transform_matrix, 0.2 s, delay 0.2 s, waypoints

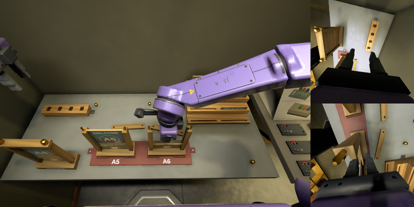R 348 -43 139, 0 0 -100, 100 0 0, 24. L 471 429 302, 0 0 -100, 100 0 0, 46. Head -1 54. Camera 122 -1 656, 58 -1 -81, -2 -100 0
right matrix: 0.001 1.000 0.000 0.348 1.000 -0.001 0.000 -0.043 0.000 0.000 -1.000 0.139; gripper: 0.024
left matrix: 0.002 1.000 0.003 0.471 1.000 -0.002 0.000 0.429 0.000 0.003 -1.000 0.302; gripper: 0.046
head: -0.016 0.951

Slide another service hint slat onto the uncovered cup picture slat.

right matrix: 0.010 1.000 0.009 0.431 1.000 -0.010 0.000 -0.101 0.000 0.009 -1.000 0.173
left matrix: 0.003 1.000 0.001 0.471 1.000 -0.003 0.012 0.429 0.012 0.001 -1.000 0.302
head: -0.013 0.951
